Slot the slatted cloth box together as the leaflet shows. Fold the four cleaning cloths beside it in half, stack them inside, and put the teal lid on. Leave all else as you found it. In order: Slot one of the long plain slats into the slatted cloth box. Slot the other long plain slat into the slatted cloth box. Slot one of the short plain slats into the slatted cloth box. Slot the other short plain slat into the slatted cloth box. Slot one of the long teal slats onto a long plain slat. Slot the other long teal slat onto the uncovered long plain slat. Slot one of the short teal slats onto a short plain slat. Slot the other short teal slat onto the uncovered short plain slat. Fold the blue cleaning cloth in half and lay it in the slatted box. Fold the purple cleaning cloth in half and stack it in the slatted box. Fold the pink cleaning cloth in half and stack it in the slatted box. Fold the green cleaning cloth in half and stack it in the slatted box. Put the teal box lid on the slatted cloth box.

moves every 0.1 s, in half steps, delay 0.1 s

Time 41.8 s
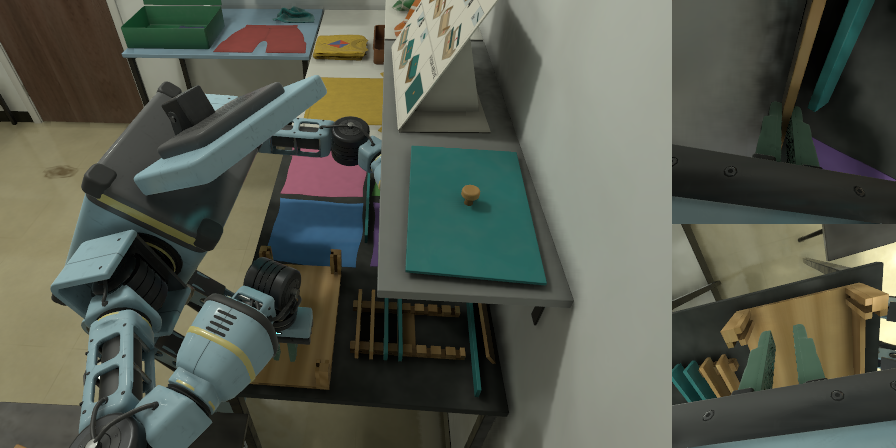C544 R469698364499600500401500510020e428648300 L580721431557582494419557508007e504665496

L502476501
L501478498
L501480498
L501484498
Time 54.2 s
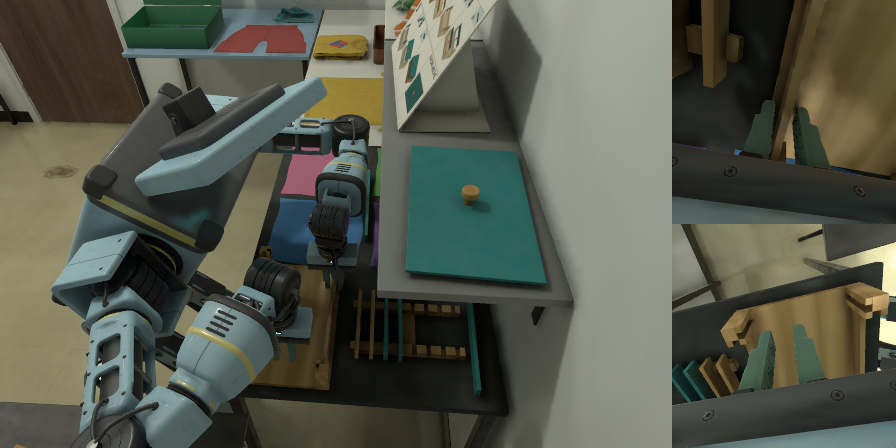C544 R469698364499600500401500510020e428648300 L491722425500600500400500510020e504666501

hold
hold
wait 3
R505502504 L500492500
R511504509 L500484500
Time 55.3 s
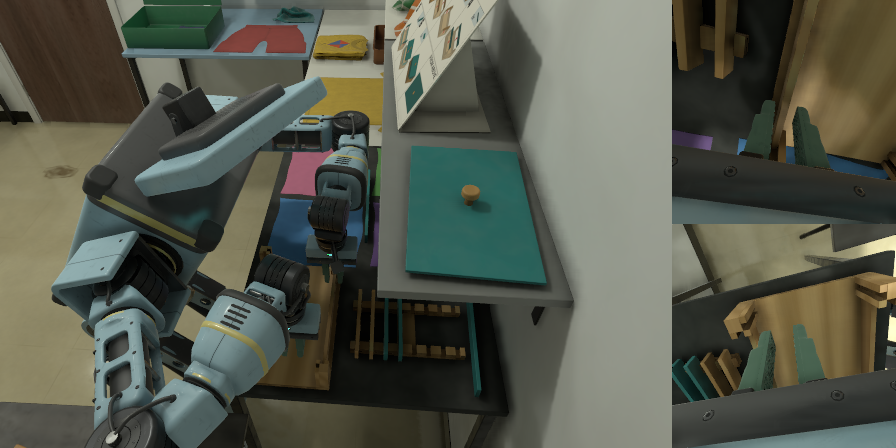C544 R473700368499600500401499510020e433648302 L491715425500600500400500510020e504663501

R530512526 L500454518
R533514526 L504460538
R532514528 L506470553
R530512526501500498500 L509478563
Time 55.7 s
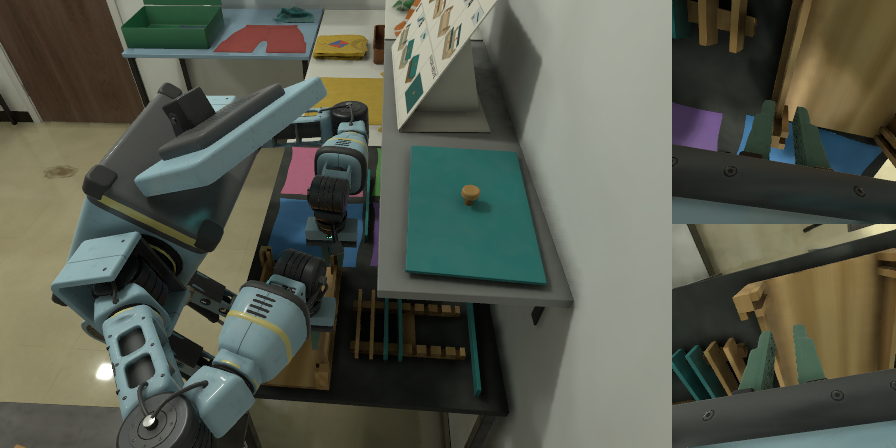C544 R481703374499600500401499510020e444647308 L492705432500600500400500510020e504658509

R530512526 L510490570
R530514526e534496525 L514500576502500501503
R532514528e534492527 L515504580
R532512528e534498527 L517504581
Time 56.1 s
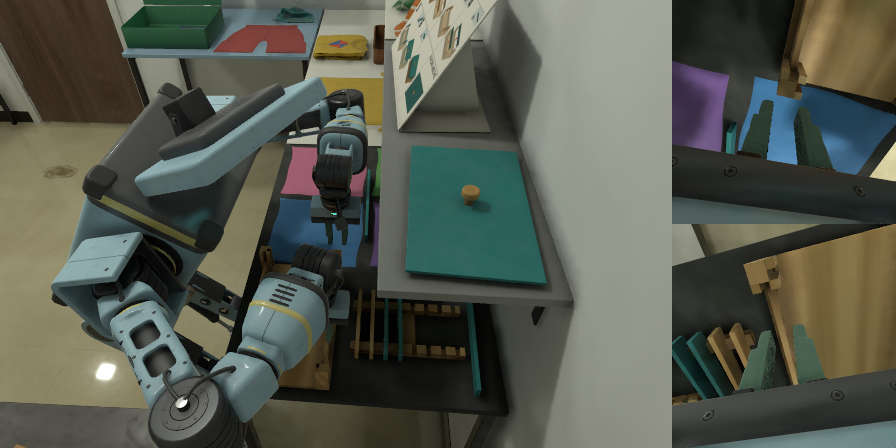C544 R487706379500600500401500510020e450647311 L494704446500600500400500510023e502658521

R529512528 L517504581
R526512528 L515502580500500500500
R525512529 L514502581e461500578
R525512532 L514504581e457500577
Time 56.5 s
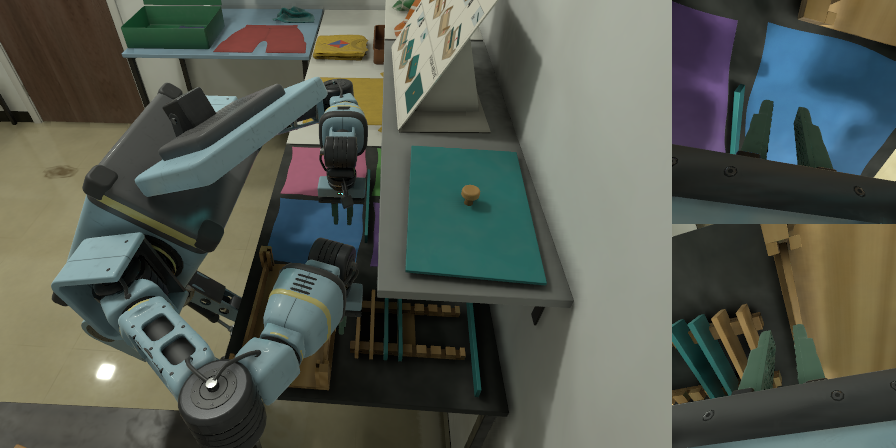C544 R493708385500600500401500510020e457647317 L498705464500600500400500510023e496660539

R525514532 L515504580e455504570
R526514531 L515504580500500500503e450502570
R528512529 L515502580e448502563
R529510528 L515502580
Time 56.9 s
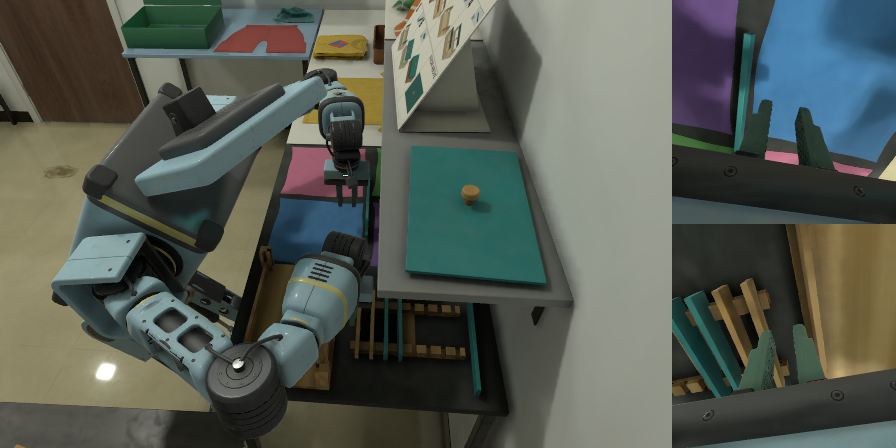C544 R499711392500600500401500510020e464648324 L501706482500600500400500510026e485660556

R527508524 L513502573502500501500
R525506520 L513502562
R521506513 L509502545
R513504509 L506502532
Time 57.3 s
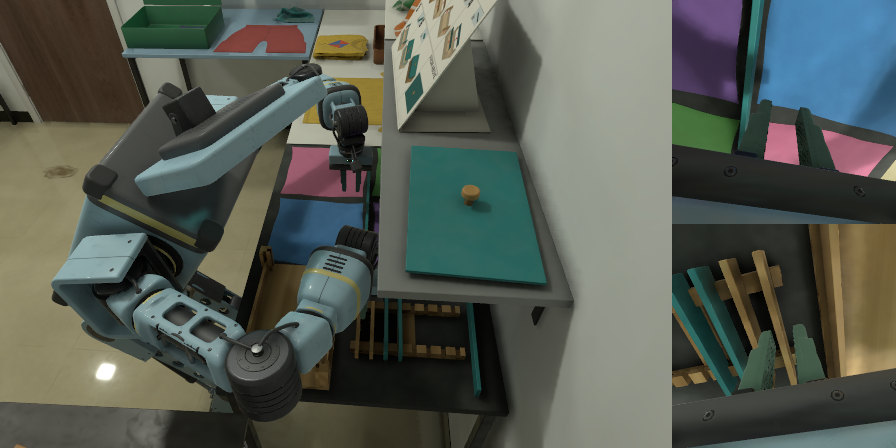C544 R505713397500600500401500510020e469649330 L504706497500600500400500510026e474661567

L504500517
R502500501
hold
hold
R498508499
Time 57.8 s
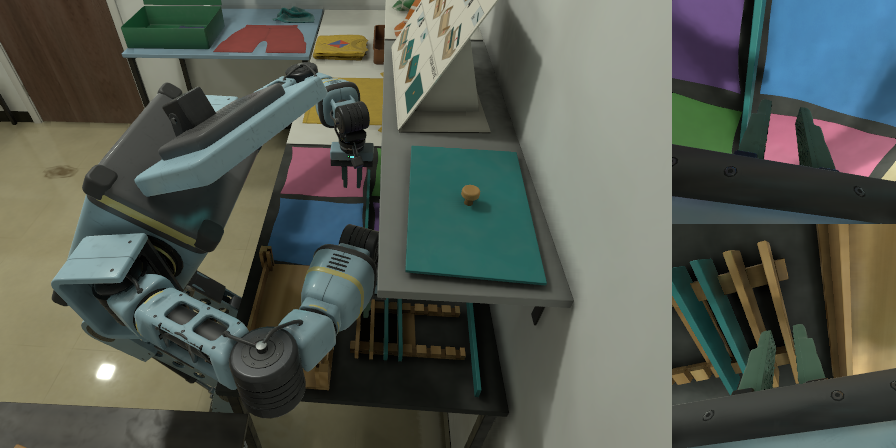C544 R506713398500600500401500510020e470650331 L505706500500600500400500510026e471661569

R500516497
R500522497
R500522497
R498522499
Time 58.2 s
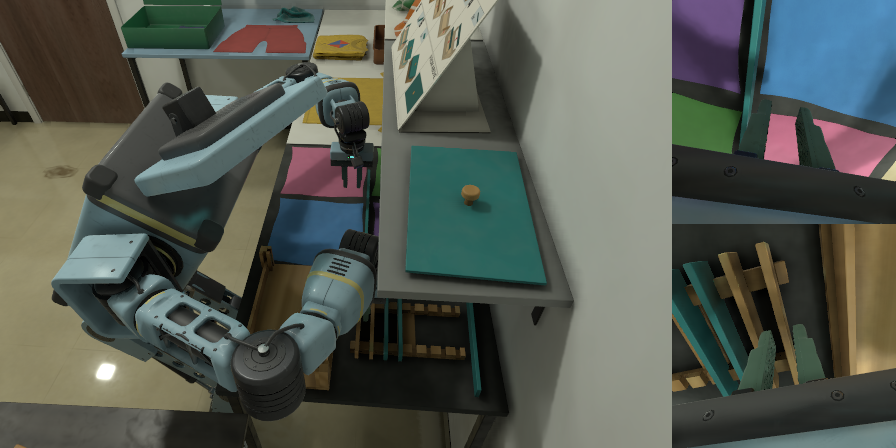C544 R506717398500600500401500510020e470652331 L505706500500600500400500510026e471661569

R500524500
R500524500e502504501
R500522500
R500512500
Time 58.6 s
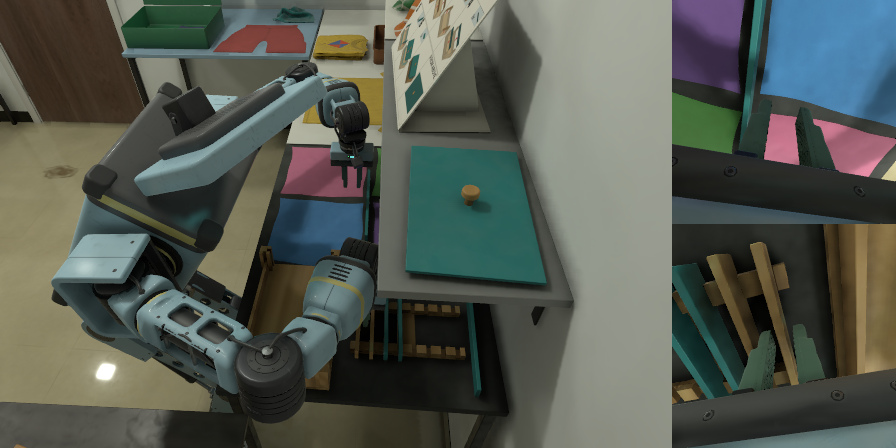C544 R506722397500600500401500510020e471654331 L505706500500600500400500510026e471661569

R500506500
hold
hold
R500500500500500500480
hold
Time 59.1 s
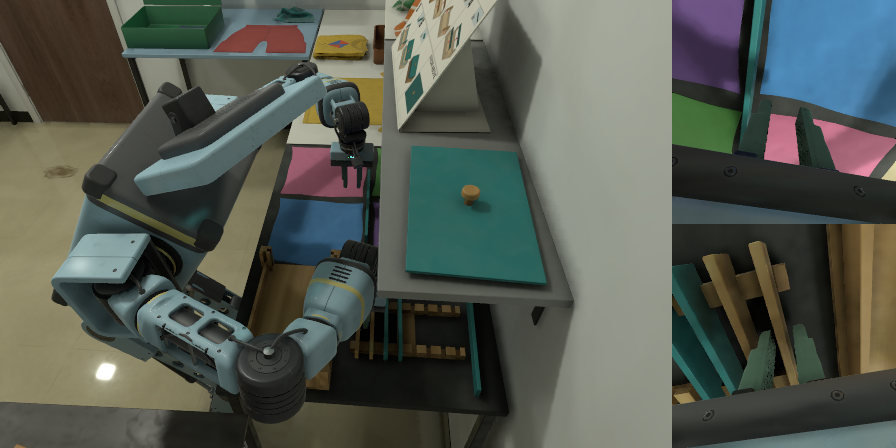C544 R506723397500600500401500510020e471654331 L505706500500600500400500510026e471661569

hold
hold
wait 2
R500496500
R500490500
